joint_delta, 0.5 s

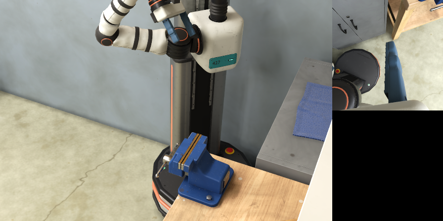R joints 72 108 118 -47 102 -5, 207 -229 1158, 64 25 -73, 58 -78 24, 96. Torso joints 629. Camera 1577 -749 2049, -73 26 -64, 33 94 0

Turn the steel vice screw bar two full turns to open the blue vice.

R468458482456525479440
